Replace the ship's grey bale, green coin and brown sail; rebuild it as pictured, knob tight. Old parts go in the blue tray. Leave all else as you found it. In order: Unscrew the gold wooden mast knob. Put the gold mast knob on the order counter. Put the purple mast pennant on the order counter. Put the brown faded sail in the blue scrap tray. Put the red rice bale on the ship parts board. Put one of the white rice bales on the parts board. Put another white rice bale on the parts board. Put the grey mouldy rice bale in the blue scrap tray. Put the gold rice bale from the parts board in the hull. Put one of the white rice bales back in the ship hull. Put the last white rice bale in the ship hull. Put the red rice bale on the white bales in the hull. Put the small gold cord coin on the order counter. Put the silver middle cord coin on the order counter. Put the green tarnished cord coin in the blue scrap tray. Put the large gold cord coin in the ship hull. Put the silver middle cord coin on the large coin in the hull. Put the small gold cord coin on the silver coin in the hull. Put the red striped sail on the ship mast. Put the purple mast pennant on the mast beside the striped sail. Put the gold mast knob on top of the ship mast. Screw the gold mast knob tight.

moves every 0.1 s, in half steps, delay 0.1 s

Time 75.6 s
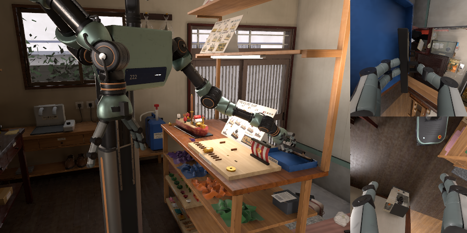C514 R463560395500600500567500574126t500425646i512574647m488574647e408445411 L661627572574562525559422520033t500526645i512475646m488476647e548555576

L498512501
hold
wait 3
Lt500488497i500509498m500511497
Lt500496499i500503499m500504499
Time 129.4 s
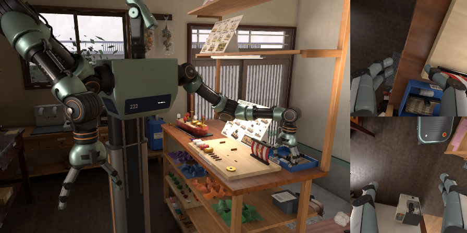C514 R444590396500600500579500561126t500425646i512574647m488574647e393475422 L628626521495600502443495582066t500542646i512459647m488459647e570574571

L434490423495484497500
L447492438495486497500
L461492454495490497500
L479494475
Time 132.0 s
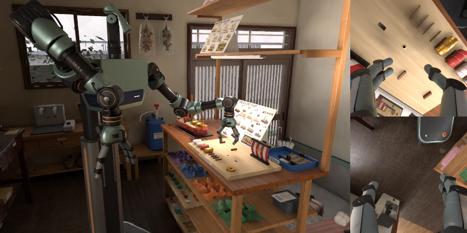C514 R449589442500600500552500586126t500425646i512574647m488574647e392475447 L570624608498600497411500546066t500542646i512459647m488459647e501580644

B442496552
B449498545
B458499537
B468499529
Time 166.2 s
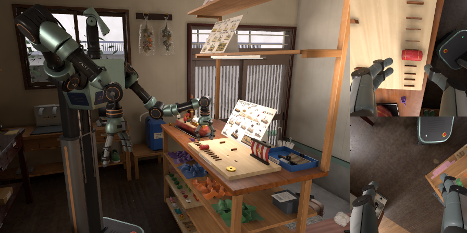C514 R445590463500600500536500593126t500425646i512574647m488574647e389475459 L545628614501600500406501467065t500542645i512459647m488459647e470586636

L496502493
hold
hold
L500522500
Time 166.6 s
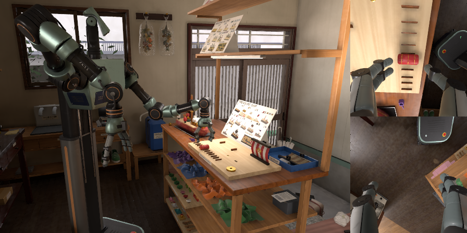C514 R445590463500600500536500593126t500425646i512574647m488574647e389475459 L545628613500600500405500468065t500542645i512459647m488459647e470586636

L500544500
L500554500
L501546502497498499500
L499530503
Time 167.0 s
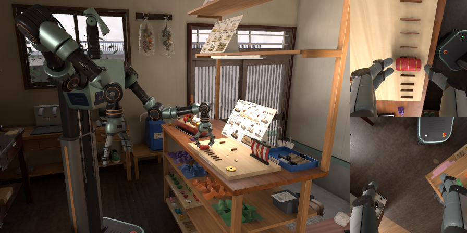C514 R445590463500600500536500593126t500425646i512574647m488574647e389475459 L545638613500600500406500467065t500542645i512459647m488459647e469587635

hold
hold
hold
Lt500495500i500505500m500505500
hold
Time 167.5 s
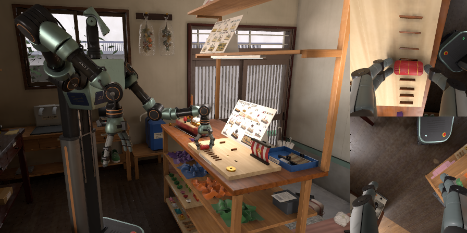C514 R445590463500600500536500593126t500425646i512574647m488574647e389475459 L545640613500600499406500467064t500541645i512460647m488460647e468587635

Lt500495500i500505500m500505500
Lt500495500i500505500m500505500
Lt500495500i500505500m500505500
Lt500499500i500505500m500505500
Lt500497499i500502499m500502499
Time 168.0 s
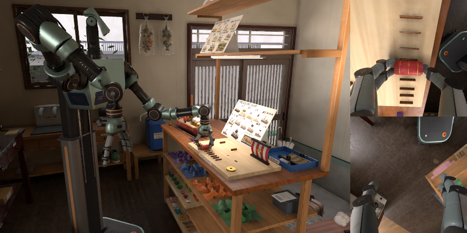C514 R445590463500600500536500593126t500425646i512574647m488574647e389475459 L545640613500600499406500467053t500536646i512465647m488465647e468587635

Lt500493499i500504499m500505499
Lt500487498i500507499m500507499
Li500508499m500508499
L498486501t500488498i500509499m500509499
L498466501i500510498m500510498
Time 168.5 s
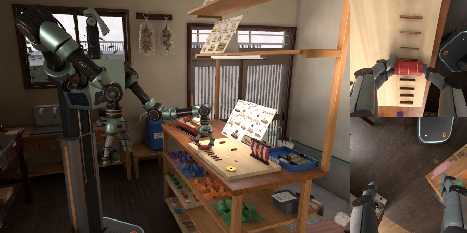C514 R445590463500600500536500593126t500425646i512574647m488574647e389475459 L545640613500600499406500467051t500534645i512466647m488466647e468587635

L495450516
L491444543499498498500
L488444570
L487442587499498496500
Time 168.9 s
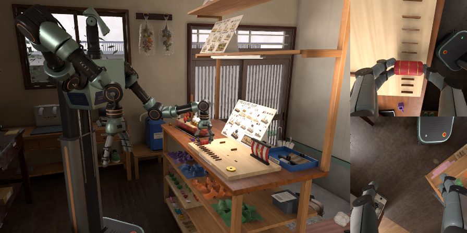C514 R445590463500600500536500593126t500425646i512574647m488574647e389475459 L544630619501600499406501466051t500534646i512466646m488466647e468587643

L485440594499496496500
L486440597
L487442599498496501500
L486446597498496501500
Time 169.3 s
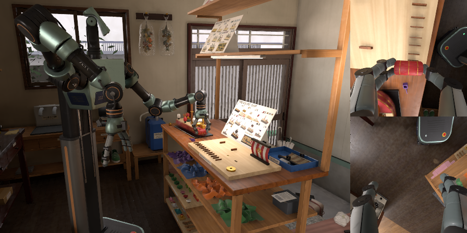C514 R445590463500600500536500593126t500425646i512574647m488574647e389475459 L542618638503600499407503464051t500534646i512466646m488466647e467581664

L488446601
L488452603500498500500
L491458604500496500500
L493462604
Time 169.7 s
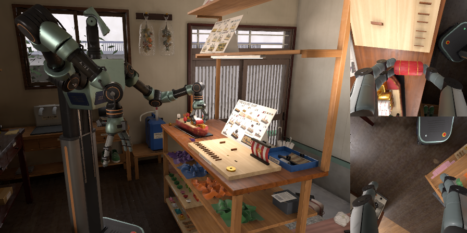C514 R445590463500600500536500593126t500425646i512574647m488574647e389475459 L540607659504600498408503462051t500534646i512466646m488466646e463566685

L494466608500496500500
L497474609
L499482610501496502500
L501490609
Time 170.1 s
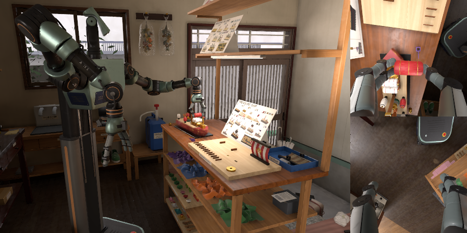C514 R445590463500600500536500593126t500425646i512574647m488574647e389475459 L540601682503600498409502460051t500534646i512466646m488466646e460551697

L505498610501496502500
L509508607503496501500
L509516588503498503500
L508518567503498503500
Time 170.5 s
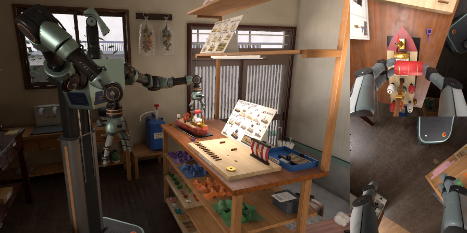C514 R445590463500600500536500593126t500425646i512574647m488574647e389475459 L542602705502600499410501457051t500534646i512466646m488466646e462549696

L505514539
L501506515
hold
hold
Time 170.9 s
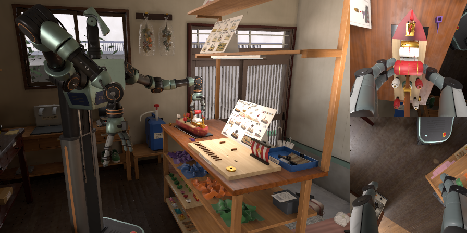C514 R446590463500600500536500593126t500425646i512574647m488574647e389475459 L543605712500600499410500456051t500534646i512466646m488466646e465551694

hold
L497498499
hold
L497498497
hold
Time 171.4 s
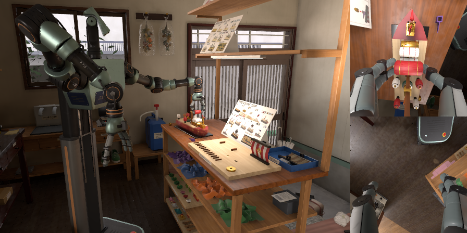C514 R445590463500600500536500593126t500425646i512574647m488574647e389475459 L543605712500600500410500456051t500534646i512466646m488466646e465551694

hold
hold
L496514499
L496532499
L497540499
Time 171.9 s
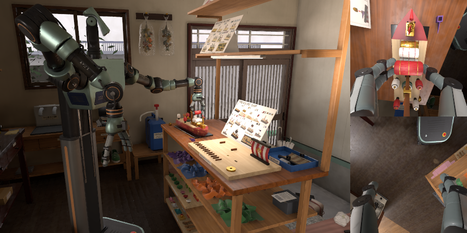C514 R445590463500600500536500593126t500425646i512574647m488574647e389475459 L543608712500600500410500456051t500534646i512466646m488466646e465552693

L497534499
L497526499
L496518499
hold
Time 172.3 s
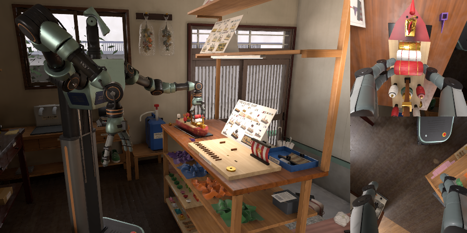C514 R445590463500600500536500593126t500425646i512574647m488574647e389475459 L543615712500600500410500456051t500534646i512466646m488466646e465555692

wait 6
Lt500494499i500504500m500504500
Lt500501500i500501500m500501500
Lt500502500i500498500m500498500
Lt500503500i500497500m500497500
Lt500503500i500496500m500496500
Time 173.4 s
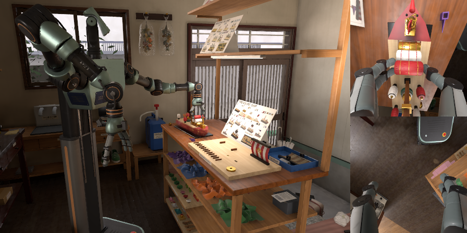C514 R445590463500600500536500593126t500425646i512574647m488574647e389475459 L543615712500600500410500456055t500537646i512465647m488465647e465555692

Lt500506500i500494500m500494500
Lt500505500i500496500m500496500
Lt500503500
hold
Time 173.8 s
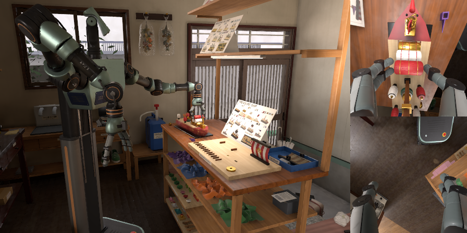C514 R445590463500600500536500593126t500425646i512574647m488574647e389475459 L543615712500600500410500456065t500542646i512460647m488460647e465555692

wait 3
L497484499
L497464499
L499452496500512500500
L502452487500530500500
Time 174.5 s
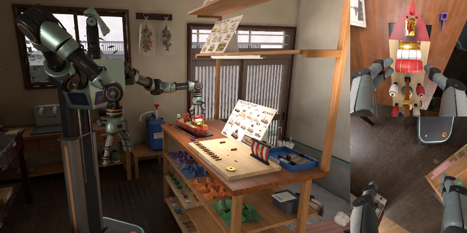C514 R445590463500600500536500593126t500425646i512574647m488574647e389475459 L543610712500600500410500457065t500542646i512460647m488460647e465553693

L510456473500546500500
L518460458500560500500
L522464446498568501500
L523470444498570501500
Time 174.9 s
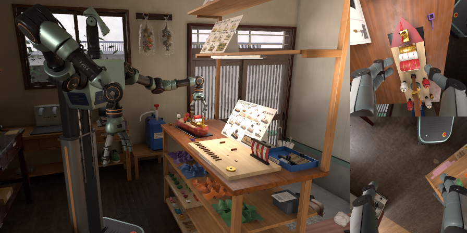C514 R445590463500600500536500593126t500425646i512574647m488574647e389475459 L546602706500600500400500493065t500542646i512460647m488460647e469553690

L525476443499570498500
L526482439499570498500
L527488436499572498500
L528492438500570500500
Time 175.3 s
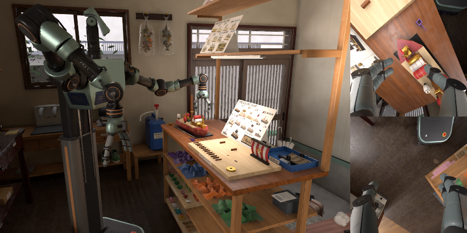C514 R445590463500600500536500593126t500425646i512574647m488574647e389475459 L552598693500600498410501543065t500542646i512460647m488460647e475556682

L526496440500568500500
L525496443499566498500
L520496453499558498500
L514494466499544498500
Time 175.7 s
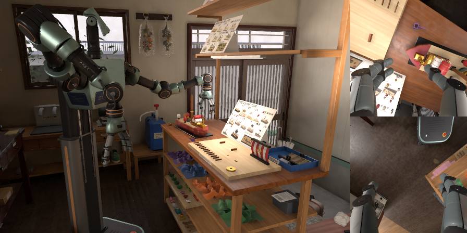C514 R446590463500600500536500593126t500425646i512574647m488574647e389475459 L558597681500600498440502580065t500542646i512460647m488460647e481557673

L508494478500528500500
L501498491500512500500
L497498499
hold
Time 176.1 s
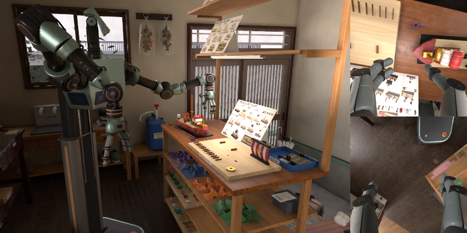C514 R445590463500600500536500593126t500425646i512574647m488574647e389475459 L559597677500600498455502589065t500542646i512460647m488460647e483557670

hold
B500503501
B500511504
B500522507
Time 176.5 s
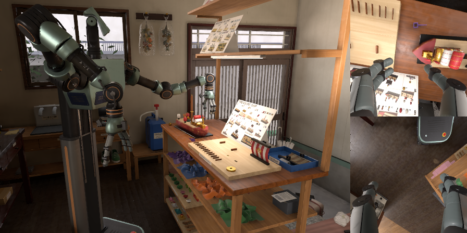C514 R446590464500600500536500593126t500425646i512574647m488574647e390475460 L559596678500600498455502589065t500542646i512460647m488460647e483557673

B501534511
B501546515
B501555518
B500562520
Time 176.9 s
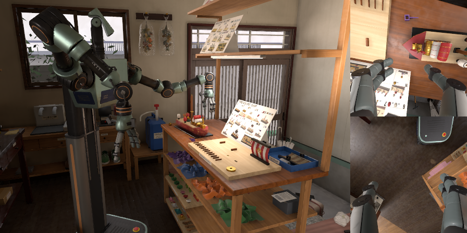C514 R456590480500600501533500595126t500425646i512574647m488574647e402475478 L562596698500600498451501587065t500542646i512460647m488460647e486557693

B501565521
B501567522
B500565521
B500563521
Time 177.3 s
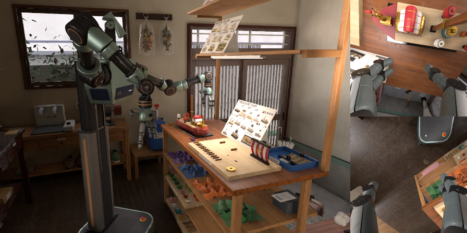C514 R472590511500600500527500596126t500425646i512574647m488574647e418475504 L564597736500600498446502584065t500542646i512460647m488460647e488557725

B500560520
B501552517
B501543514
B501533511
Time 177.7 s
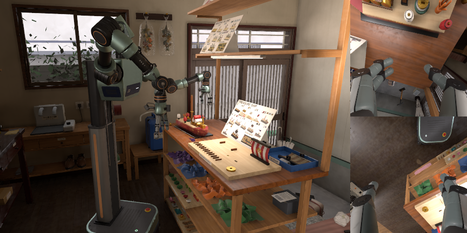C514 R485589539500600500521500598126t500425646i512574647m488574647e430475528 L564597768500600497442502581065t500542646i512460647m488460647e489557752

B500520507
hold
hold
hold
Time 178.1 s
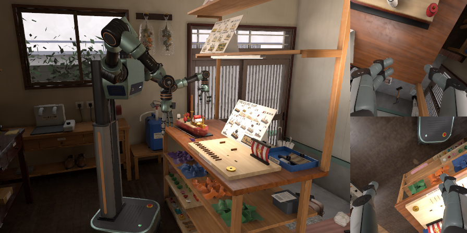C514 R488590548500600500520500598126t500425646i512574647m488574647e433475532 L564597778500600497440502580065t500542646i512460647m488460647e489557758

hold
hold
hold
hold
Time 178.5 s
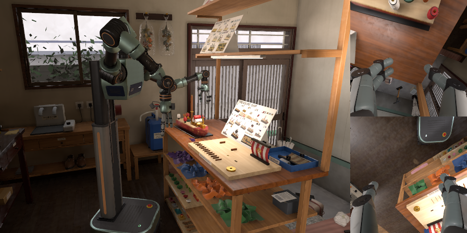C514 R488590547500600500520500598126t500425646i512574647m488574647e433475533 L564597777500600498440502580065t500542646i512460647m488460647e489557757

hold
hold
hold
hold
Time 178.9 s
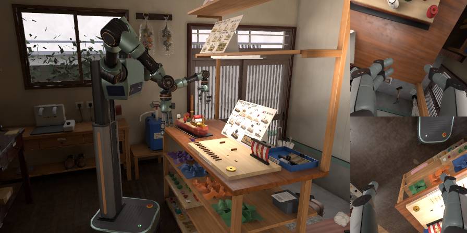C514 R488590547500600500520500598126t500425646i512574647m488574647e433475533 L564597777500600498440502580065t500542646i512460647m488460647e489557758

Lt500502500i500498500m500498500
Lt500510502i500490502m500490502
Lt500520503i500481502m500481502
Lt500528500i500471500m500471500
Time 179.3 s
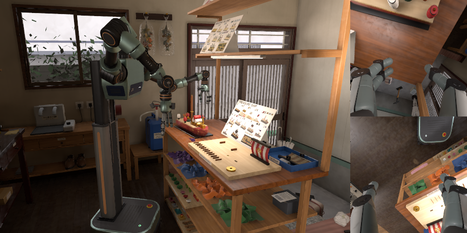C514 R488590547500600500520500598126t500425646i512574647m488574647e433475533 L564597777500600498440502580076t500548647i512454648m488454648e489557758

Lt500521499i500479499m500479499
Li500484498m500484498
Lt500507498m500493498
hold
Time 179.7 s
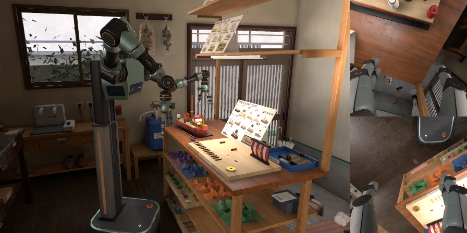C514 R488590547500600500520500598126t500425646i512574647m488574647e433475533 L564597777500600498440502580126t500572647i512428647m488428647e489557758

hold
L486502490500516500500t500492500i500509500m500508500
L474506479499534498500t500488500i500512500m500512500
L459510472499552498500t500488500m500512500
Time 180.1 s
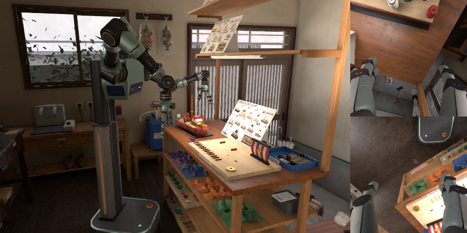C514 R488590547500600500520500598126t500425646i512574647m488574647e433475533 L562597776500600498446502584123t500571646i512431648m488431647e486559759

L448510465497566499500t500491499i500509499m500511499
L444512460497572499500t500493500i500510500m500511500
L442514458497574499500t500494500i500511500m500511500
L440516455499576498500t500494500i500511500m500512500
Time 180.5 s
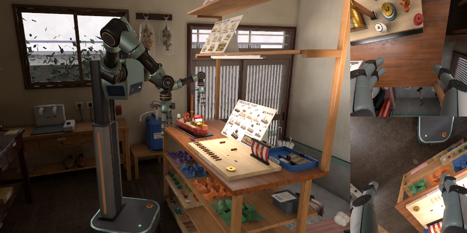C514 R488590547500600500520500598126t500425646i512574647m488574647e433475533 L552600768500600497491503600097t500558646i512444647m488445647e474563767

L440516455499574498500t500494499i500511499m500512496
L440520453499576498500t500493500i500511496m500512492
L440524453499576498500t500492500i500512490m500513485
L442526452499574498500t500491498i500513485m500512487
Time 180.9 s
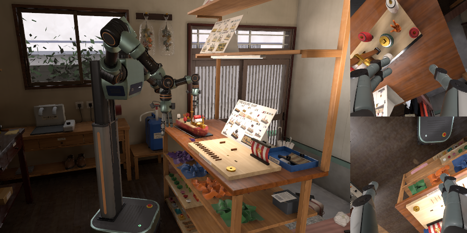C514 R488590547500600500520500598126t500425646i512574647m488574647e433475533 L540604759500600498545502590075t500551646i512458645m488461641e462561776

L445530451500574500500t500491495i500511488m500510492
L450534451502572499500t500491491i500510493m500509497
L458534457502566499500t500490487i500508497m500505499
L468528468502554499500t500489489i500504499m500504500
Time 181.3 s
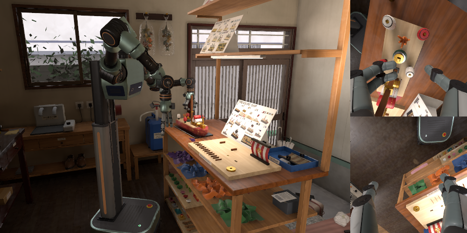C514 R488590547500600500520500598126t500425646i512574647m488574647e433475533 L529611749500600499584500554049t500539639i512472631m488474631e455560778

L480520479500538500500t500491493i500504500m500502500
L490510491500520500500t500493497i500502500
L495502497t500494499
Lt500506503m500501499
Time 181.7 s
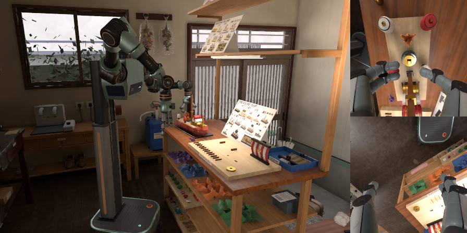C514 R488590547500600500520500598126t500425646i512574647m488574647e433475533 L526615745500600500595500533035t500528630i512476631m488476631e453562777

Lt500497500m500501500
hold
hold
hold
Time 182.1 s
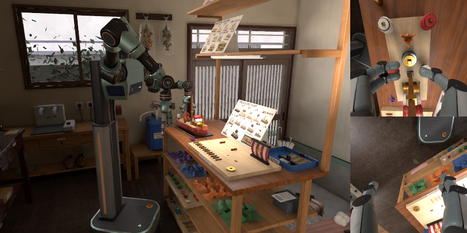C514 R488590547500600500520500598126t500425646i512574647m488574647e433475533 L526615745500600500594500533032t500526630i512476631m488477631e453562778

hold
hold
L501518502m500499500
L503538501500502500500
L501548502
